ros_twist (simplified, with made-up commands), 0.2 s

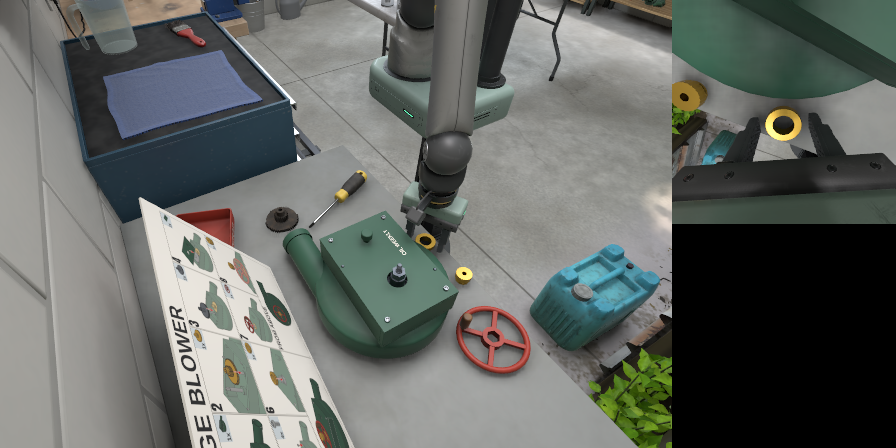R 301 403 18, 0 0 -100, 49 -87 0, 56. Camera 704 757 629, -32 -59 -74, -87 50 -2

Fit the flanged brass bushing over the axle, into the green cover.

twist: {linear: {x: 0.001, y: 0.000, z: 0.004}, angular: {x: 0.00, y: 0.00, z: 0.00}}
gripper: {position: 0.016}
